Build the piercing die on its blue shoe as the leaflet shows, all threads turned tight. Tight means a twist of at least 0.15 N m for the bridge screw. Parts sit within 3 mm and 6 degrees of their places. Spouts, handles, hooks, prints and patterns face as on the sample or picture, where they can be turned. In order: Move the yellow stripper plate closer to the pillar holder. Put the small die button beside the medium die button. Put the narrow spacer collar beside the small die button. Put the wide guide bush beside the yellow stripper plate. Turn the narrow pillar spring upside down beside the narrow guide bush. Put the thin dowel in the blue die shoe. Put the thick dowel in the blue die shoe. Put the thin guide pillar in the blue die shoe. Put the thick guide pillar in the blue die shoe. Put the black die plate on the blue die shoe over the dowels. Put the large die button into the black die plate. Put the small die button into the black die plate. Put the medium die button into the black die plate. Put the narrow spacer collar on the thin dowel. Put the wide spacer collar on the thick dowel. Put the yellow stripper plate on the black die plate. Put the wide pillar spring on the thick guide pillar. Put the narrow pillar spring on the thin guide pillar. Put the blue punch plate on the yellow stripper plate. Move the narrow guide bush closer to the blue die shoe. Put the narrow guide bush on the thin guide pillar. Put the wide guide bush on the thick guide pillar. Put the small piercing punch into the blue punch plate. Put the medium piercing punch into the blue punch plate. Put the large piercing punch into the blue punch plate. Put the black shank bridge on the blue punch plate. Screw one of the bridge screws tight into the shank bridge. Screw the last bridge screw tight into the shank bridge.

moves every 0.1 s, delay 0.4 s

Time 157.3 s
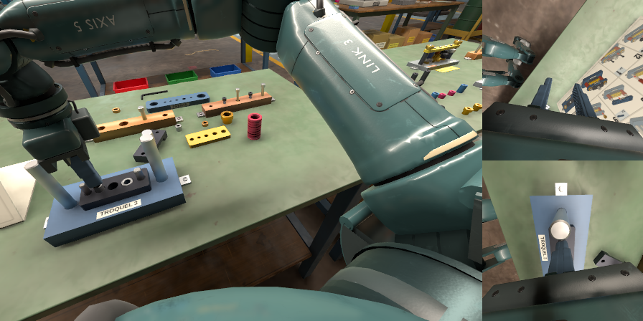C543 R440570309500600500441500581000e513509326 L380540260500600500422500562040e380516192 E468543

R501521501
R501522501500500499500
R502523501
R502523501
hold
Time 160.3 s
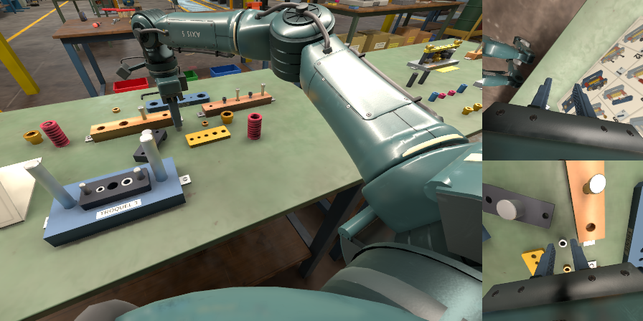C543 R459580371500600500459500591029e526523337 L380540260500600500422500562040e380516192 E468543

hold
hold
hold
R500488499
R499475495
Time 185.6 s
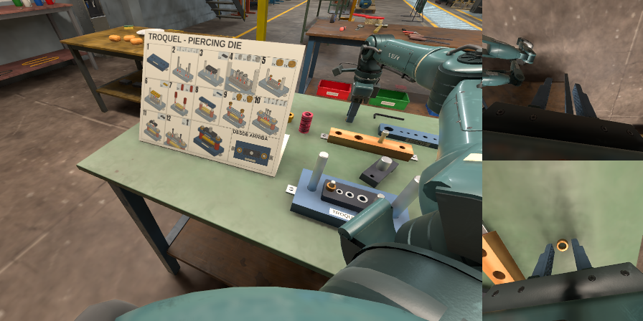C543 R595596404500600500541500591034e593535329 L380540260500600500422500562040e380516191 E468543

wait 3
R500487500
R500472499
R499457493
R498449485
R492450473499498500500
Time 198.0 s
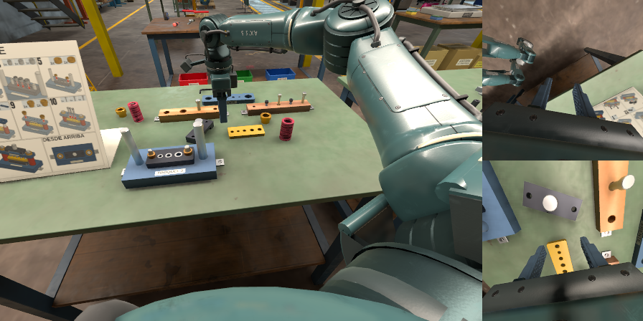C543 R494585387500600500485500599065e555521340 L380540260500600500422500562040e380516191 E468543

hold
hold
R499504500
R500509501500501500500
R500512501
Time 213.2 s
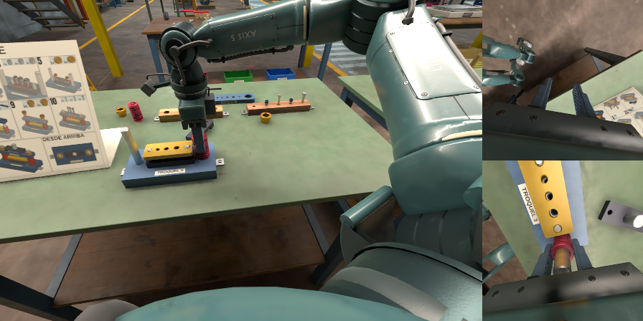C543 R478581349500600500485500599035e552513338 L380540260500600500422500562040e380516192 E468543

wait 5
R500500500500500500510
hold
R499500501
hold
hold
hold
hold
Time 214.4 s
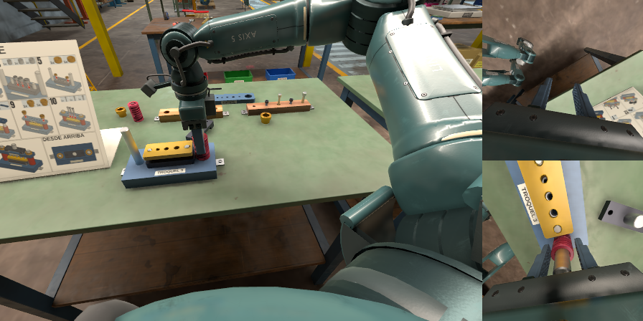C543 R478581349500600500485500599045e552513337 L380540260500600500422500562040e380516192 E468543

R500498500
R500487500
R500473500
R501458501
R505451505500501500500
R519462519500506500500
R535479534500511500500e524497496
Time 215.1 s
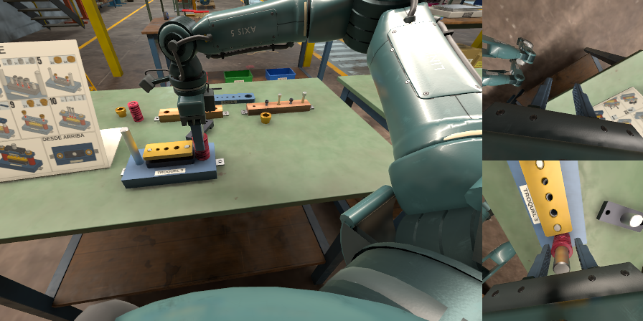C543 R478575349500600500485500599045e552511337 L380540260500600500422500562040e380516191 E468543

R543491542500513500500e527502498
R543496543500513500500e524506499
R543499543500514500500e520508500
R543502543500514500500e516508500
R539505538500513499500
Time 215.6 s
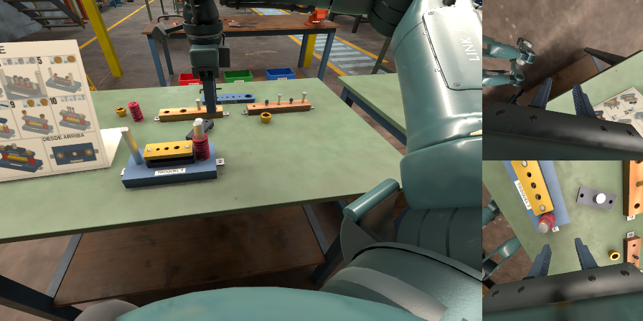C543 R491558362500600500499500600045e561507334 L380540260500600500422500562040e380516191 E468543

R532507532501512499500
R522511522501508500500
R513514513500504500500
R505510506
hold
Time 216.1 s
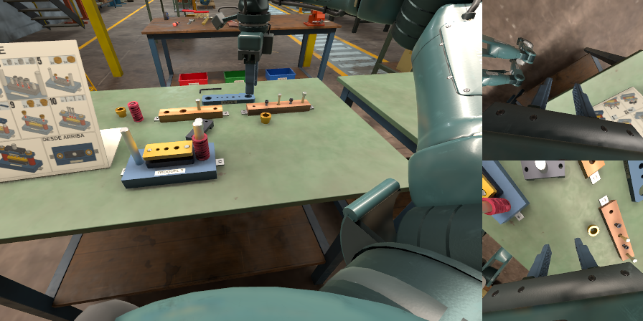C543 R513560384500600500524500597045e569512334 L380540260500600500422500562040e380516191 E468543

hold
hold
hold
hold
B502500504
B507500515
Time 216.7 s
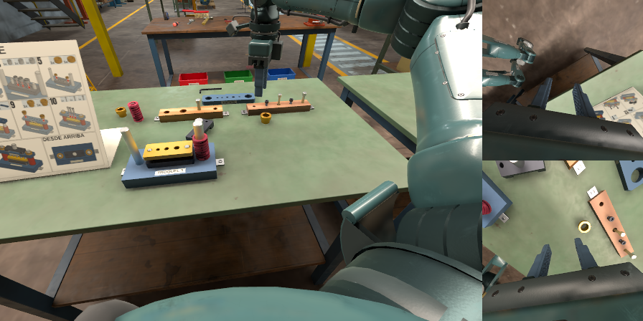C543 R516564387500600500527500596045e570514335 L380540260500600500422500562040e380516191 E468543

B515501531
B523502545
B528502557
B531502565
B533502568
B533503567
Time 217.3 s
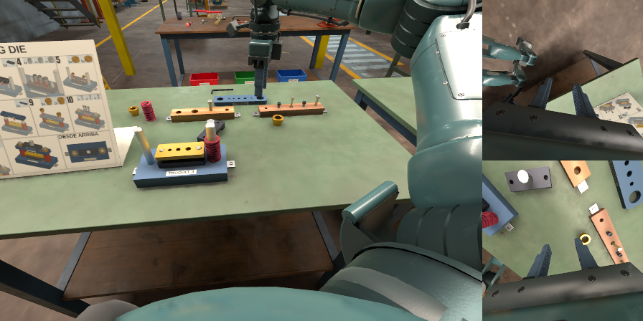C543 R516563387500600500527500596045e570514335 L379540260500600500422500562040e380516192 E468543

R500500500 B530503562
B526502553
B520501541
B512501526
B504500510
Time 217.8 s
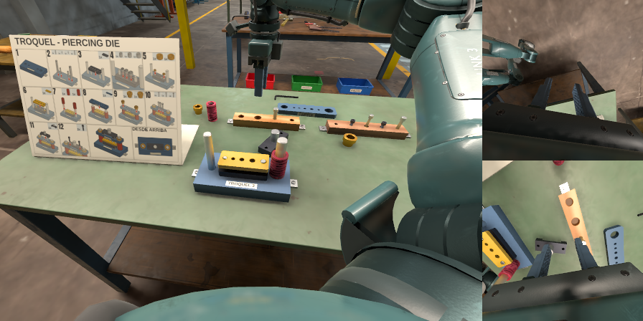C543 R516564387500600500527500596045e570514335 L380540260500600500422500562040e380516191 E468543

hold
hold
hold
hold
hold
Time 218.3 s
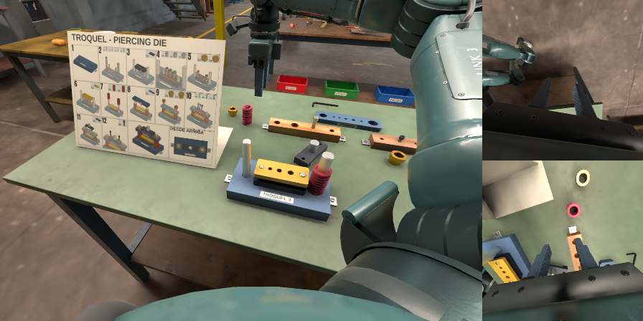C543 R516563387500600500527500596045e570514335 L380540260500600500422500562040e380516192 E468543

hold
R496488507
R491479515
R484488525
R481505533
R485528525
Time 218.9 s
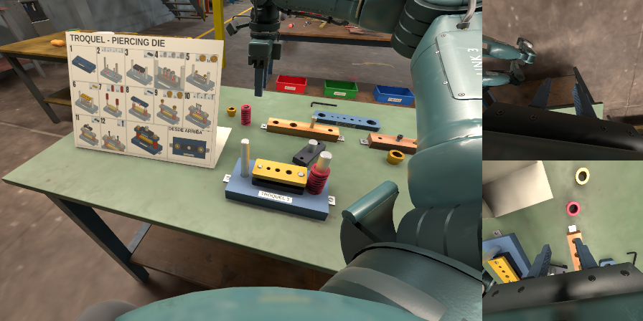C543 R516563388500600500527500596045e569513335 L380540260500600500422500562040e380516192 E468543

R492545511
R499545504501499500500
R500535502
R500519500
R500506500
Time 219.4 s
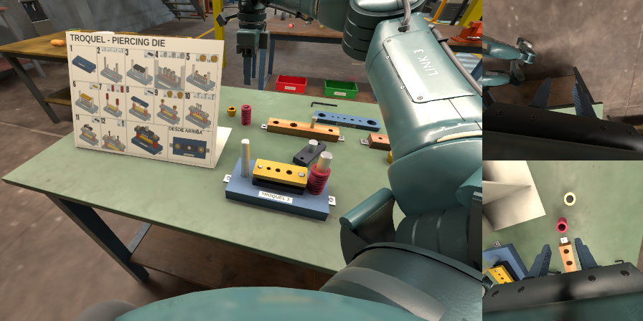C543 R509566400500600499527501596045e553519339 L380540260500600500422500562040e380516191 E468543

R500500500
hold
hold
R498502499
R496505497
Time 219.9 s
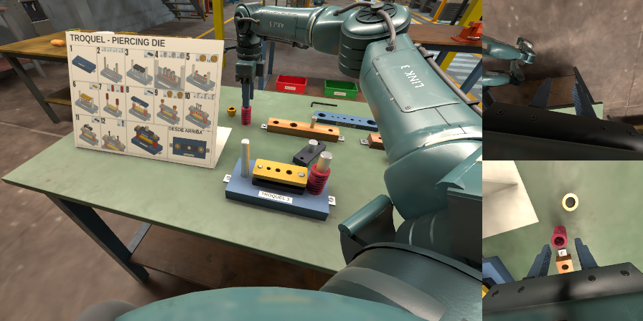C543 R508579401500600500527500596045e554523340 L380540260500600500422500562040e380516192 E468543

R496509497
R499513499
R500518499
R499520499500500500476
R499514500
R500506500
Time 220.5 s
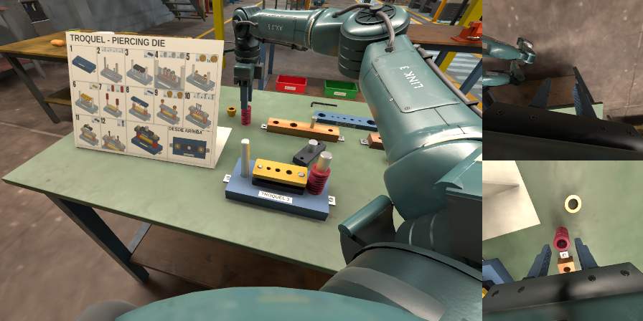C543 R507582400500600500527500596045e554524341 L380540260500600500422500562040e380516192 E468543

hold
hold
hold
R500486500
R500469500e496484497
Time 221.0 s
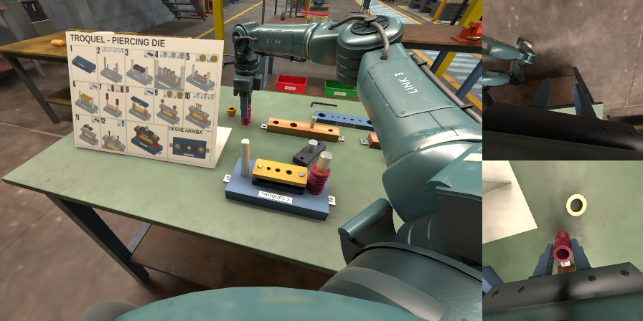C543 R507588399500600500527500596031e555527341 L380540260500600500422500562040e380516192 E468543

R499450500
R499439499
R500435497
R500435492
R499439480
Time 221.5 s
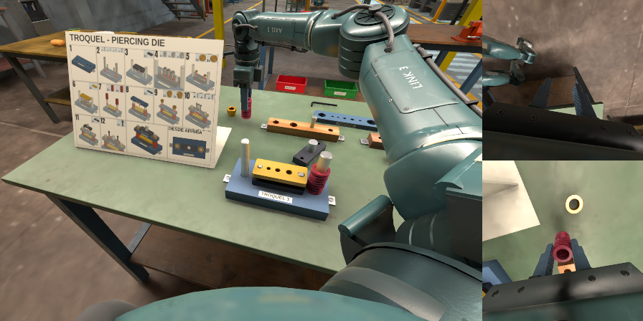C543 R507576399500600500527500596031e553521340 L380540260500600500422500562040e380516191 E468543

R498447468
R498464455
R498480446e538482486
R499493440e539488486
R498501436e535494488
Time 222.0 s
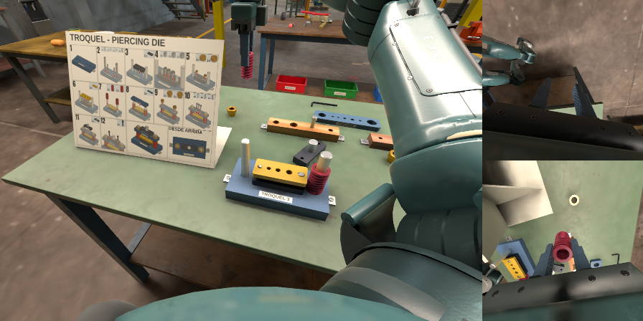C543 R506540389500600501527499596031e553507335 L380540260500600500422500562040e380516192 E468543

R497506434e530498490
R497509434e524499491
R497513439e519500492
R497516446e513500494
R498519462
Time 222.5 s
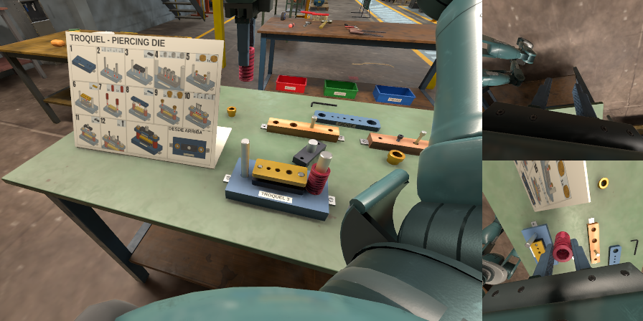C543 R505538358500600501526499596031e572501328 L380540260500600500422500562040e380516191 E468543

R499520479
R499515491
R499506497
hold
hold
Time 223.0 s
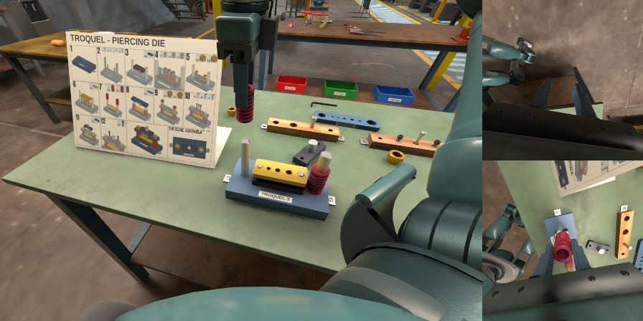C543 R505547334500600500527500596031e579502325 L380540260500600500422500562040e380516192 E468543

R500508500
R501516499
R501515500
R501510500
R500507500
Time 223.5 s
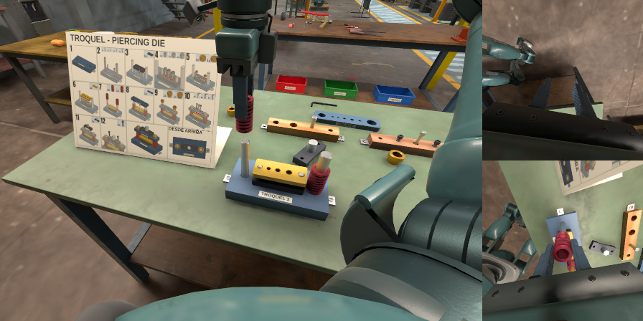C543 R505550333500600500527500596031e579503326 L380540260500600500422500562040e380516192 E468543

R500505500
R500504500
R500505500
hold
hold
